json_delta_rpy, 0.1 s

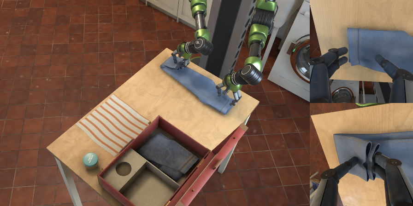R 502 -12 48, -1 -26 -97, 2 96 -26, 12, tips 0 -15 145, 12 14 146, -12 14 146. L 574 321 65, 0 -1 -100, -6 -100 1, 59, tips 0 39 145, 12 -37 146, -12 -38 146. Base. Camera 1653 581 1323, -52 -33 -79, -58 81 5

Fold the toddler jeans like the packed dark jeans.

{"right": {"position": {"x": 0.2, "y": 1.6, "z": -0.2}, "rotation": {"roll": 0.7, "pitch": 0.0, "yaw": -0.1}, "grip": 0.19}}
